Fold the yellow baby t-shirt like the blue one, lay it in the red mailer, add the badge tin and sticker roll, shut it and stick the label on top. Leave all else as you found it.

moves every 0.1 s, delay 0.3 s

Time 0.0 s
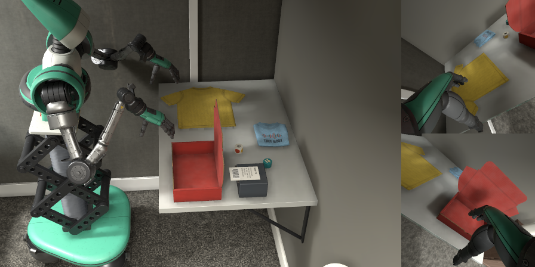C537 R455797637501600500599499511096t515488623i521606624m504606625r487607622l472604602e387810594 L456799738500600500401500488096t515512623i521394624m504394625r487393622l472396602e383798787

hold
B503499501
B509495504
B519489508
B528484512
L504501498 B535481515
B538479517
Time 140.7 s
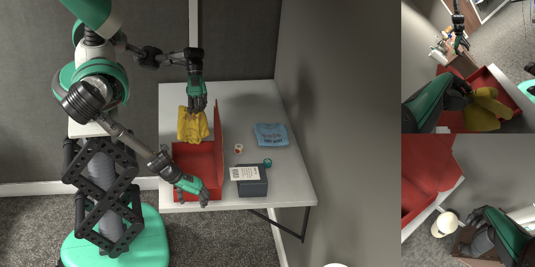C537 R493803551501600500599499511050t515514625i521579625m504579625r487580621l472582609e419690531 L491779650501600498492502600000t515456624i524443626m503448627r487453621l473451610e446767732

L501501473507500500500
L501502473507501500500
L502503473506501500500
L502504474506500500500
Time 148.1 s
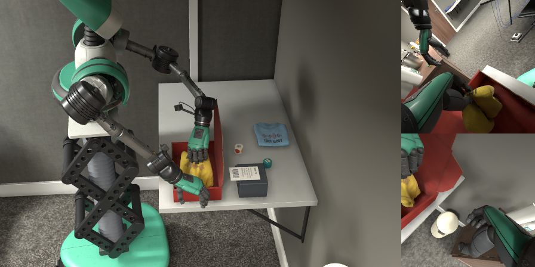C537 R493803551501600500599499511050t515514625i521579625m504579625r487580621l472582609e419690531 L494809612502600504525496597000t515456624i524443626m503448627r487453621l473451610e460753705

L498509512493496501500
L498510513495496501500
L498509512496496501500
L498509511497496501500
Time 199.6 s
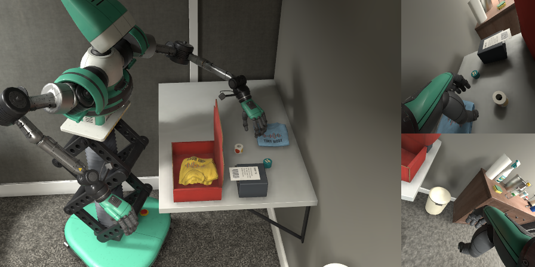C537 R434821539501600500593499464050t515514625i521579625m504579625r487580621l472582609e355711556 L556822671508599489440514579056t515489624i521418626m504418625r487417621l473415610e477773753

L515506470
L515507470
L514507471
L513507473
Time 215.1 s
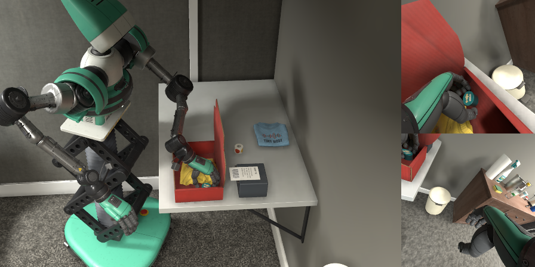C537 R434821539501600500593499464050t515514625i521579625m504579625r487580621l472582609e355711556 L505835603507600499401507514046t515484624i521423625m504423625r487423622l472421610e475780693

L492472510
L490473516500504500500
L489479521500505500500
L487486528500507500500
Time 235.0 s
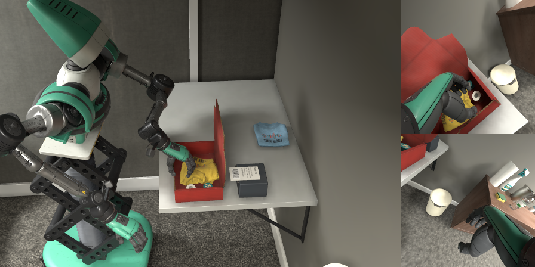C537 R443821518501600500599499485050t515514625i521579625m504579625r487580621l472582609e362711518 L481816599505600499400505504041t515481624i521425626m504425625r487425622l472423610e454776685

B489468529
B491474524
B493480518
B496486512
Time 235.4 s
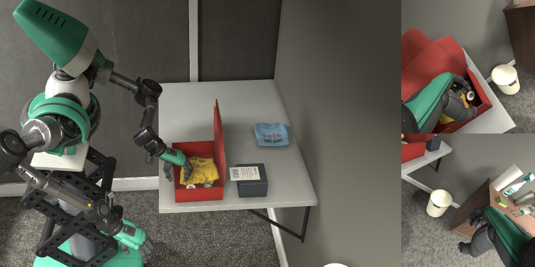C537 R450821507501600500600499496050t515514625i521579625m504579625r487580621l472582609e370711496 L478816592505600500400505493041t515481624i521425626m504425625r487425622l472423610e441776674

B498493507
hold
hold
hold
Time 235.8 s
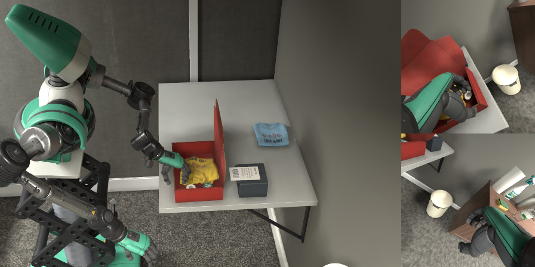C537 R453821504501600500600499501050t515514625i521579625m504579625r487580621l472582609e373711491 L477816589505600500401505488041t515481624i521425626m504425625r487425622l472423610e437776671

hold
hold
L501497501
L503493505500500499500
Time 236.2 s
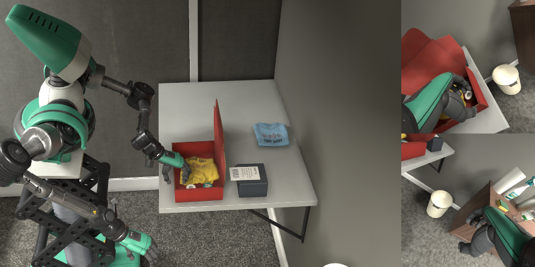C537 R453821504501600500600499501050t515514625i521579625m504579625r487580621l472582609e373711490 L477816590505600500401505488041t515481624i521425626m504425625r487425622l472423610e437776671

L504488508
L505484510500500498500
L507480512500500498500
L509478514501501497500
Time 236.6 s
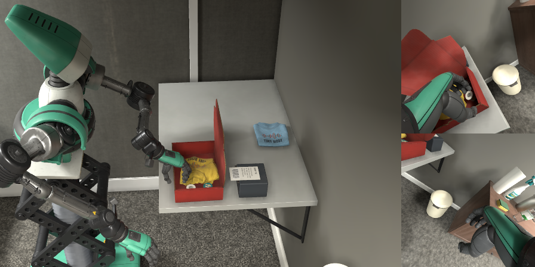C537 R453821504501600500600499501050t515514625i521579625m504579625r487580621l472582609e373711490 L478814591506600500401506488041t515481624i521425626m504425625r487425622l472423610e437776672

L511475516501501497500
L511472518501500497500
L512472519501500497500e504485516
L512472519500501497500
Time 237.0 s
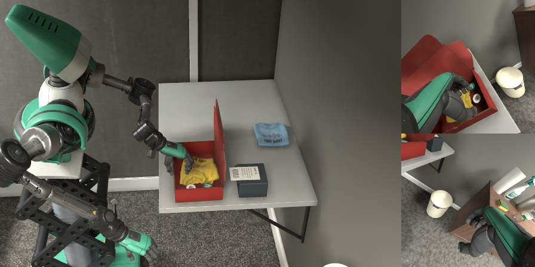C537 R453821504501600500600499501050t515514625i521579625m504579625r487580621l472582609e373711490 L480807595508600501401508488041t515481624i521425626m504425625r487425622l472423610e438773676

L512472520500500497500
L511472521500500497500
L512471521501500496500
L512471521501500496500
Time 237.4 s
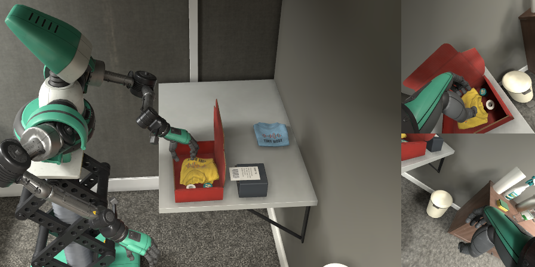C537 R453821504501600500600499501050t515514625i521579625m504579625r487580621l472582609e373711490 L485796603513599501401513489041t515481624i521425626m504425625r487425622l472423610e439768682

L512471521501500497500
L512472522500500497500e498485516
L512473522500500497500
L513474522500500496500
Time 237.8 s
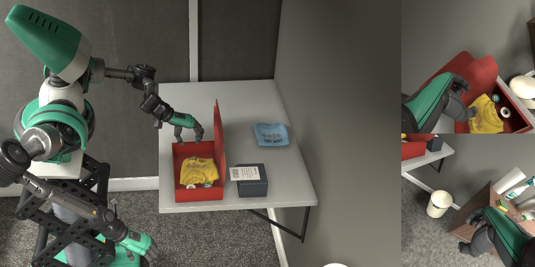C537 R453821504501600500600499501050t515514625i521579625m504579625r487580621l472582609e373711490 L490784611518598502402518489041t515481624i521425626m504425625r487425622l472423610e439763688

L515478521501500496500
L517479521501500496500
L521482521500500497500
L525485522500500497500
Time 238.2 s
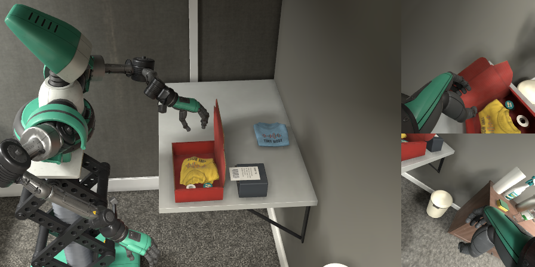C537 R453821504501600500600499501050t515514625i521579625m504579625r487580621l472582609e373711490 L496772621523597502403523489041t515481624i521425626m504425625r487425622l472423610e438757696

L529488522500500497500
L530490520501500497500
L525495514501501497500e499495504
L518502507e499498503
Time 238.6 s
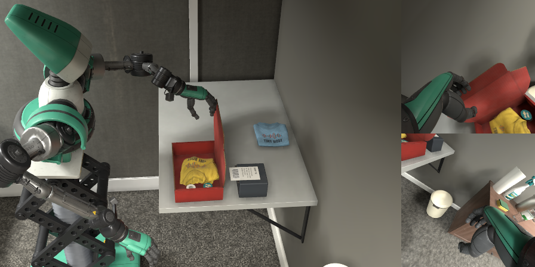C537 R453821504501600500600499501050t515514625i521579625m504579625r487580621l472582609e373711490 L505765630527596503404527490041t515481624i521425626m504425625r487425622l472423610e436755701

L512511503e499503502
L507517501
L504518500
L502515500
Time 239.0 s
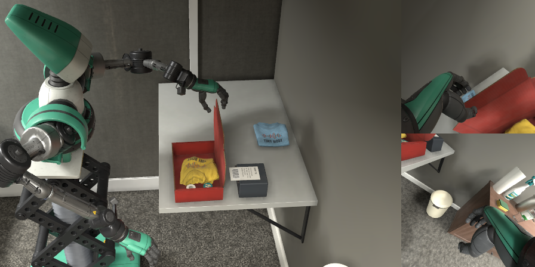C537 R453821504501600500600499501050t515514625i521579625m504579625r487580621l472582609e373711490 L515764635530595503405530491041t515481624i521425626m504425625r487425622l472423610e436754701

L501509500
hold
hold
hold
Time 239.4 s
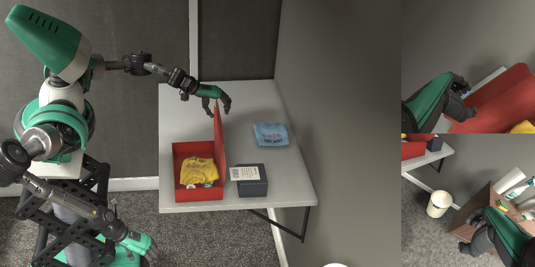C537 R453821504501600500600499501050t515514625i521579625m504579625r487580621l472582609e373711490 L516771636530595504405530491041t515481624i521425626m504425625r487425622l472423610e435757702

Lt500494500i500506500m500505500r500505500l500504500
hold
Lt500494500i500506500m500505500r500505500
Lt500495500i500506500m500505500r500505500l501505500
Lt500496500i500506500m500505500r500505500
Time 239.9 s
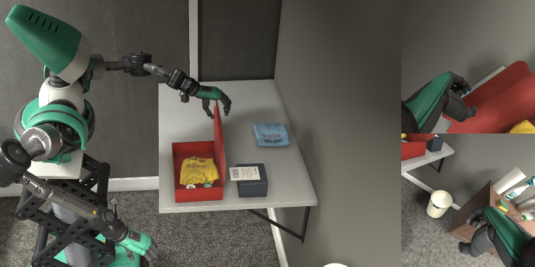C537 R453821504501600500600499501050t515514625i521579625m504579625r487580621l472582609e373711490 L517771636530595504405531491035t515478625i521429626m504428625r487428622l472425610e435757702

Lt500495500i500507500m500505500r500505500l500505500
Lt500495500i500507500m500505500r500505500l500505500
Lt500496500i500507500m500505500r500505500l500506500
Lt500495500i500507500m500505500r500505500l500506500
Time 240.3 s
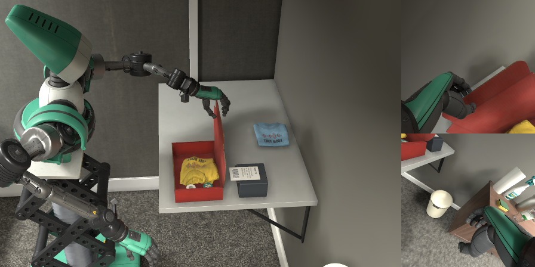C537 R453821504501600500600499501050t515514625i521579625m504579625r487580621l472582609e373711490 L516771635530595504405530491020t515471625i521437626m504435625r487435622l473431610e435757702

Lt500495500i500507500m500505500r500505500l500506500
Lt500495500i500506499m500505500r500505500l500506500
Lt500495500m500505500r500505500l500506499
Lt500499500m500505500r500505500l500506499
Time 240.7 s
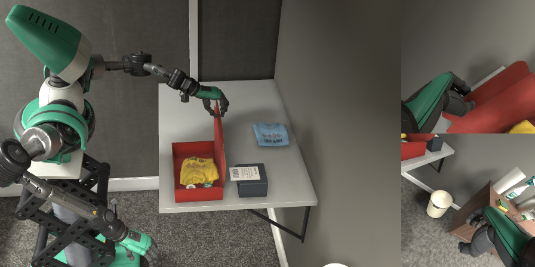C537 R453821504501600500600499501050t515514625i521579625m504579625r487580621l472582609e373711490 L516771635530595504405530491007t515465625i521446626m504441625r487441622l472439610e435757702

Lt500497499m500501500r500506500l500506500
Lt501492497i500505498m500500499r500506500l501500500
Lt501485495i500507497m500501498l501501500
Lt502482494i499508497m500502498r501503498l501502499
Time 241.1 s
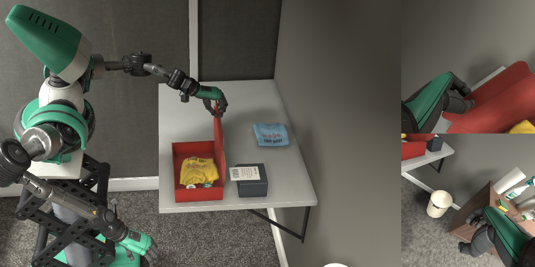C537 R453821504501600500600499501050t515514625i521579625m504579625r487580621l472582609e373711490 L516771635530595504405530491002t515464625i521448626m504447626r487447622l472445609e435757702

Lt502483494r501505498l500502499
hold
Lt501485495r501504498l501501500
Lr501505498
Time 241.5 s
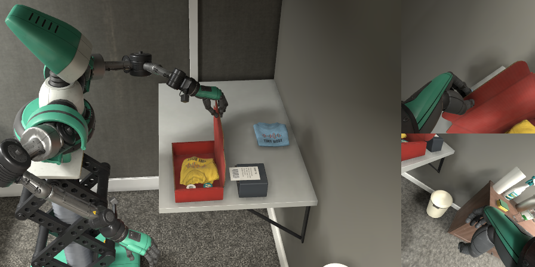C537 R453821504501600500600499501050t515514625i521579625m504579625r487580621l472582609e373711490 L516771635530595504405530491000t515463625i521449625m504447624r487449623l472445610e435757702

hold
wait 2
L498500500500498494500
L496500500500497489500
L494501499501498485500
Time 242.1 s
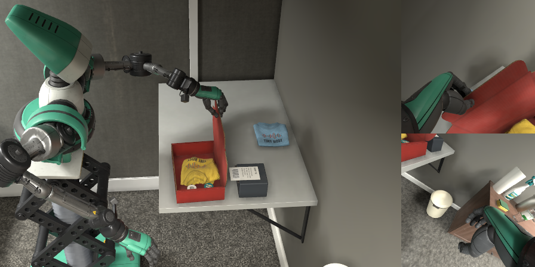C537 R453821504501600500600499501050t515514625i521579625m504579625r487580621l472582609e373711490 L516771635530595503405530491000t515463625i520449625m504447624r487449623l472446610e435757702

L494502499501499483500
L494502499501500483500
L493503499502500483500e492508508
L493503500502499483500e492508507
